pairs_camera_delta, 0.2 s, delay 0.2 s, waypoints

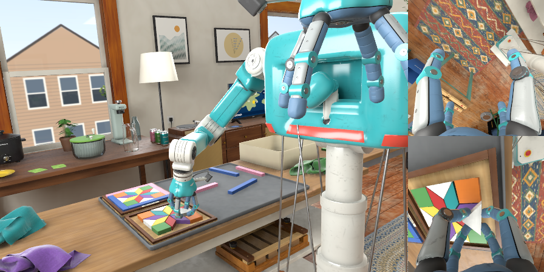R -67 244 1010, -2 93 38, -35 35 -87, 27, tips 0 -21 123, 19 0 122, 0 20 122, -21 0 123. L 142 -38 322, 7 98 17, -59 -10 80, 126, tips 0 73 123, 73 0 123, 0 -73 123, -73 0 123. Base. Camera 479, -7 -98 -18

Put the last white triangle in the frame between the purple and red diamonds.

R: position x=-9 y=+12 z=-7 rotation rx=+0.2 ry=-10.0 rz=-0.9 grip=-15 thumb thumb_x=+0 thumb_y=+9 thumb_z=-4 index index_x=-9 index_y=-2 index_z=-4 middle middle_x=-2 middle_y=-8 middle_z=-3 ring ring_x=+14 ring_y=-2 ring_z=-6 | L: position x=+0 y=+0 z=+0 rotation rx=+0.0 ry=+0.4 rz=-0.1 | base forward=+0 left=+0 turn_left=+0.0
